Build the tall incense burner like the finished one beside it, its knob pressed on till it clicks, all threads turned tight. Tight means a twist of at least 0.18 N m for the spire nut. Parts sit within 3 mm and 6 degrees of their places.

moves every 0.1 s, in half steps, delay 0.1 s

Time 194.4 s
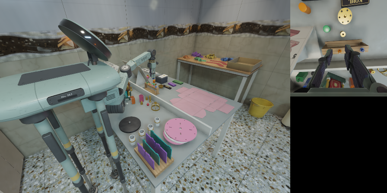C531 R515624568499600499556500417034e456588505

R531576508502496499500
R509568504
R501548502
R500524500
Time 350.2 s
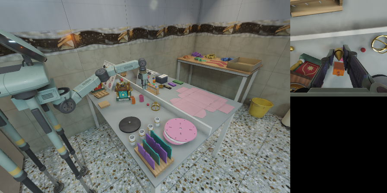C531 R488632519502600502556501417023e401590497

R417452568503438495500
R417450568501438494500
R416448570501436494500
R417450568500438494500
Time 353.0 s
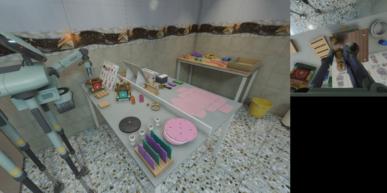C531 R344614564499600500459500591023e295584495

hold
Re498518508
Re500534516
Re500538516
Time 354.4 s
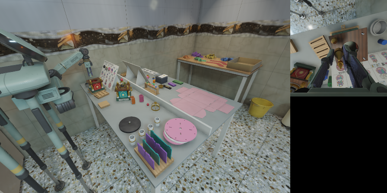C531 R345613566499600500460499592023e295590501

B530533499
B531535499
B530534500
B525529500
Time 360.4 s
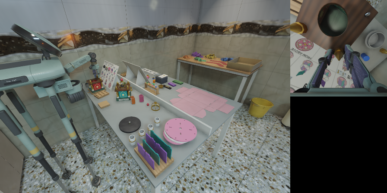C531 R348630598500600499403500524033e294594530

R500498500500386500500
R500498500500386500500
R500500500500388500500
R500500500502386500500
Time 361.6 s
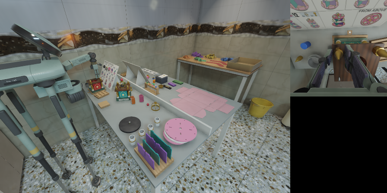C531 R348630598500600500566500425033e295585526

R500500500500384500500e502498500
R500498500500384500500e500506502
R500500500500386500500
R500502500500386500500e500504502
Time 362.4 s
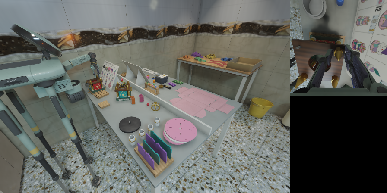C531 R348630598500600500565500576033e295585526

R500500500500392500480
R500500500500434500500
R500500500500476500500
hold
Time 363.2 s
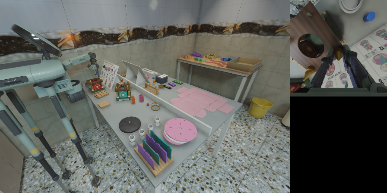C531 R347630598500600500498500600024e295583526

hold
hold
R500500500500508500500
R500500500500548500500
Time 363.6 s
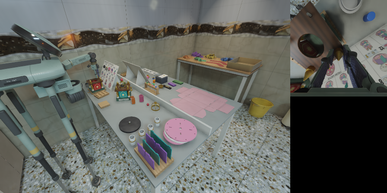C531 R347630598500600500498500600023e295583526

R500500500500590500500e495528511
R500500500500612500500
R500500500500612500500
R500500498500616500500
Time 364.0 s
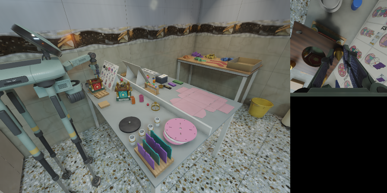C531 R347630598500600500551500586023e294587527

R500500498500612500500
R500500500500614500500
R500500500500616500500e500506502
R500500500500616500500e500496498
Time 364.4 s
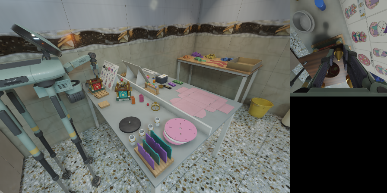C531 R348630598500600500598500518023e294592529

R500500498500614500500
R500500500500614500500
R500500500500614500500e500494498
R500500500500614500500
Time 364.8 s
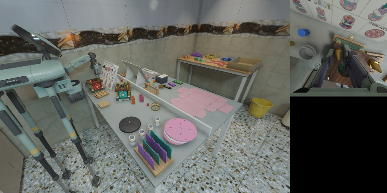C531 R348630598500600500578500437023e294593529

R500500500500614500500
R500500500500616500500e499492496
R500500500500614500500
R500500500500614500500
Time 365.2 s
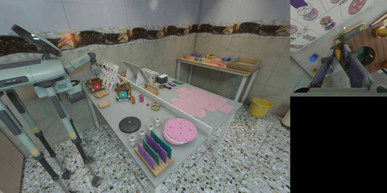C531 R348630598500600500503500400023e294592529

R500500500500616500500e500502500
R500500500500614500500e500488494
R500500500500614500500
R500500500500616500500e500500500
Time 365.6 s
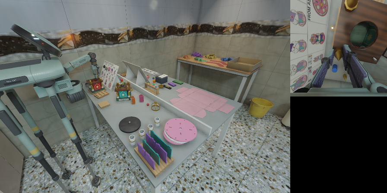C531 R348630598500600500427500431023e294592529

R500500500500614500500e499492496
R500500500500614500500
R500500500500606500500
R500500500500568500500
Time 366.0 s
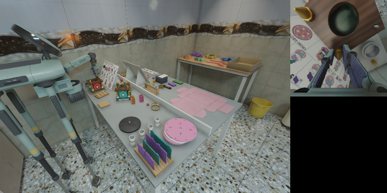C531 R348630598500600500400500510023e294592529

R500500500500526500500
hold
hold
R500500500500498500510
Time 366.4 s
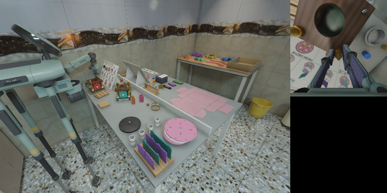C531 R347630598500600500408500540023e294594530

hold
hold
hold
R500500500500494500500
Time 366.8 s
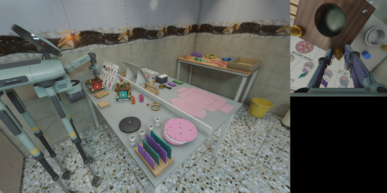C531 R348630598500600500408500539033e294594530

R500500500500454500500
R500500500500410500500
R500500500500392500500
R500500500500388500500e501474488
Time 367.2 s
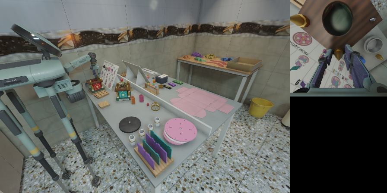C531 R348630598500600500400500506033e294592529

R500500500500388500500
R500498498500386500500
R500498500500384500500
R500500500500384500500e500490494
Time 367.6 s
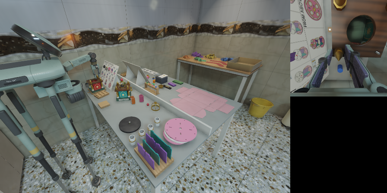C531 R348630598500600500421499438033e295587527

R500500500500388500500e497502497
R498500500500388500500
R500500500500388500500e498504500
R500500500502386500500
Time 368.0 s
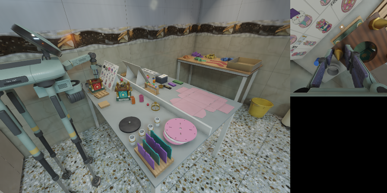C531 R348630598500600499505499400033e295585526

R500500500500386500500e498502500
R500498500500386500500e498508501
R500500500500386500500
R500502500500388500500e500498498
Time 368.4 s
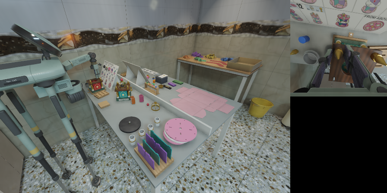C531 R348630598500600500579500438033e295586527

R500500500500388500500e500504502
R500500500500388500500
R500500500500388500500e500504502
R500500500500388500500
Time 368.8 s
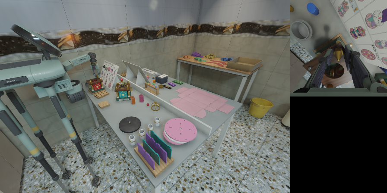C531 R348630598500600500598500518034e295585526

R500500500500386500500e500494498
R500498500500388500500e500504502
R500500500500388500500
R500502500500386500500e500502502
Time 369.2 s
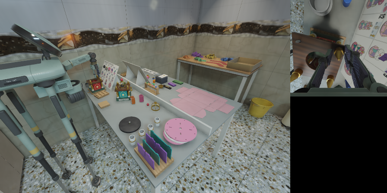C531 R347630598500600500561500579034e295585526

R500500500500388500500e498506501
R500500500500394500480
R500500500500434500500
R500498500500476500500
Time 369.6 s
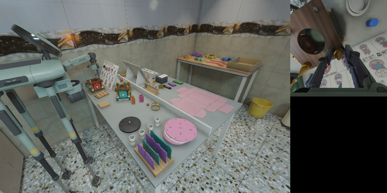C531 R348630598500600500473500596033e295585526

hold
hold
hold
hold
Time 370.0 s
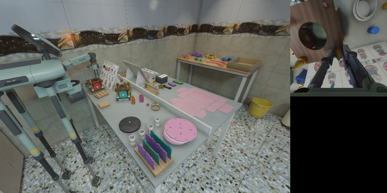C531 R347630598500600500463500593024e295584526

hold
R500500500500508500500
R500500500500548500500
R500500500500588500500
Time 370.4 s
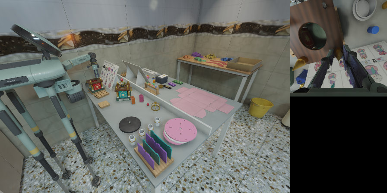C531 R347630598500600500465500594023e295584526

R500500500500608500500
R500500500500614500500
R500500500500612500500
R500500500500612500500
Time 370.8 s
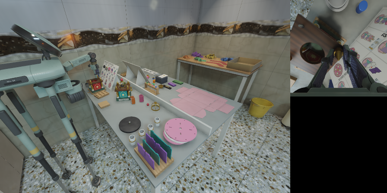C531 R347630598500600500537500593023e294588528

R500500500500612500500
R500500500500612500500e500506502
R500500500500614500500
R500500500500612500500
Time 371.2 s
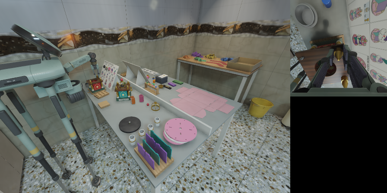C531 R348630598500600500594500534023e294592529

R500500500500616500500e500500500
R500502500500612500500e500486494
R500502500500614500500
R500502500500614500500
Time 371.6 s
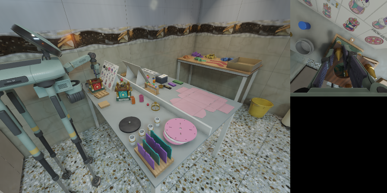C531 R348630598500600500588500453023e294592529

R500502500500612500500e500494498
R500502500500612500500
R500502500500612500500
R500502500500612500500e500500500
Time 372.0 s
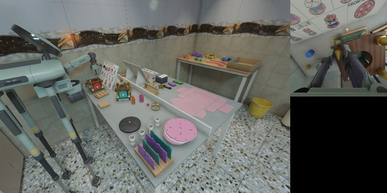C531 R348630598500600500522500402023e294592529

R500502500500612500500e501488496
R500502500500612500500
R500502500500610500500e498504500
R500502500500612500500e499494496
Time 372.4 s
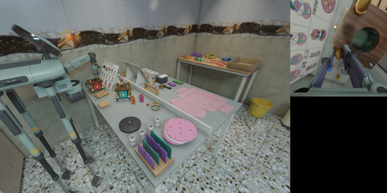C531 R348630598500600500442500419023e294592529

R500502500500614500500
R500502500500612500500
R500502500500614500500
R500502500500604500500
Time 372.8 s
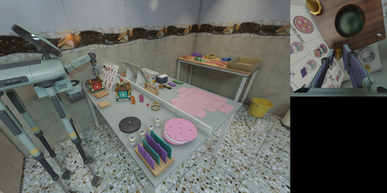C531 R348630598500600500402500479023e294593529

R500502500500568500500
hold
R500502500500504500500
hold
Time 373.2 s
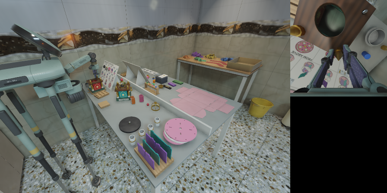C531 R348630598500600500408500539023e294596530

hold
R500502500500498500510
hold
hold
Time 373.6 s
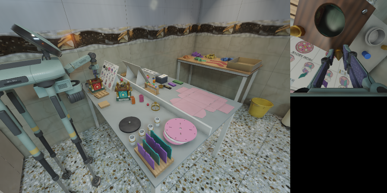C531 R348630598500600500408500539025e294596530

hold
R500498500500492500500
R500498500500454500500
R500500500500412500500
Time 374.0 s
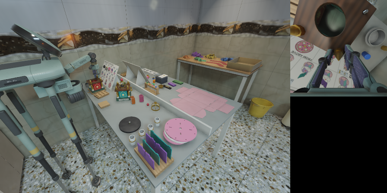C531 R348630598500600500407500537034e294596530

R500500500500392500500
R500500500500388500500
R500498500500386500500e499472487
R500498500500386500500
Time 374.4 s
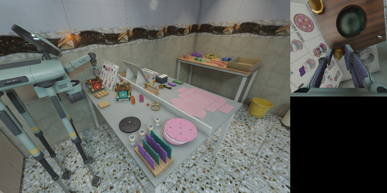C531 R348630598500600500407499465034e294592529

R500500500500388500500
R500500500500388500500
R500500500502388500500
R500500500502384500500e500490494
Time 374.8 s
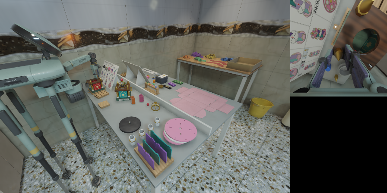C531 R348630598500600499464499407034e295587527

R500500500500386498500e499500498
R500500500500388498500
R498500500500388500500e500504502
R500498500500386500500
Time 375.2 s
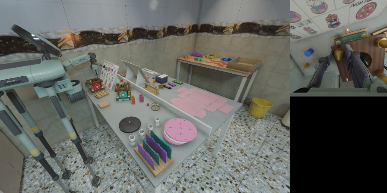C531 R348630598500600500546500411034e295584526

R502500500500388500500e500504502
R500500500500390500500e499508504
R500502500500388500500
R500500500500388500500e500498498
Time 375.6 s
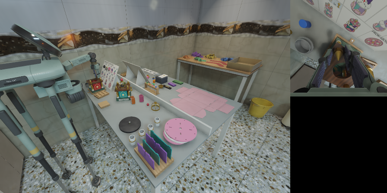C531 R348630598500600500597500477034e295586527

R500498498500388500500e500504502
R500500500500386500500
R500500500500386500500e500504502
R500500500500388500500
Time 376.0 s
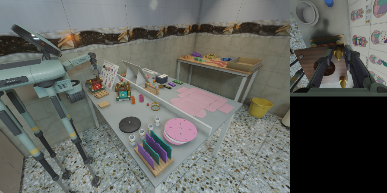C531 R348630598500600500582500557034e295585526

R500502500500386500500e500494498
R498500500500388500500e498504501
R500500500500388498500
R500500500500394498480e500498498
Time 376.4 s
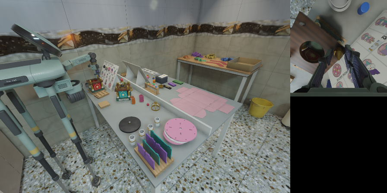C531 R347630598499600500512500599034e295585526

R500498500500432500500
hold
hold
R500500500500500500500
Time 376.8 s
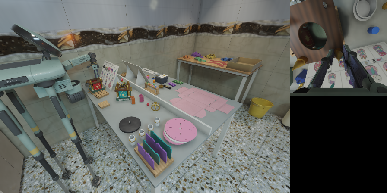C531 R347630598500600500462500593024e295584526

hold
hold
hold
R500500500500508500500
